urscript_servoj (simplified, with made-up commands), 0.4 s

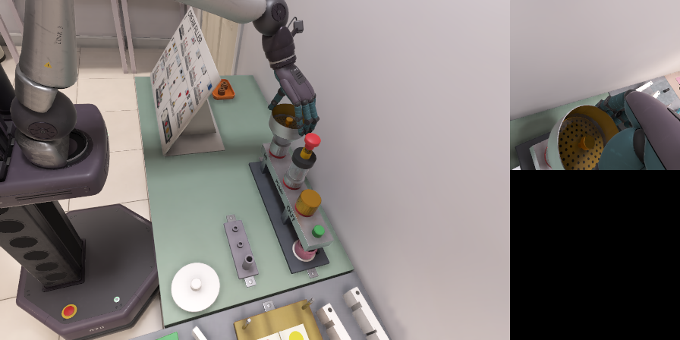R joints -1 21 -4 83 -31 55 63, 604 -99 1035, -1 1 -100, 61 -80 -1, 96, tips 15 -9 124, 21 105 124, 4 102 125, -13 96 122, -27 97 106. Torso joints 586. Base. Camera 258 -582 1476, 34 56 -75, 93 -31 19
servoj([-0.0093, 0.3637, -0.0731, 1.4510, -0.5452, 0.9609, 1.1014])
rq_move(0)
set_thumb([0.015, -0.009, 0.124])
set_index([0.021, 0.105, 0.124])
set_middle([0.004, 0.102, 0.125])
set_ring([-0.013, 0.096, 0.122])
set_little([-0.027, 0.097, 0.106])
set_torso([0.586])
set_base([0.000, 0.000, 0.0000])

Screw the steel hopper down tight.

servoj([-0.0522, 0.4089, -0.0860, 1.3994, -0.6078, 1.0876, 1.3107])
set_thumb([0.015, -0.022, 0.117])
set_index([0.022, 0.117, 0.118])
set_middle([0.004, 0.116, 0.120])
set_ring([-0.013, 0.115, 0.117])
set_little([-0.027, 0.109, 0.099])
set_base([0.000, 0.000, 0.0001])
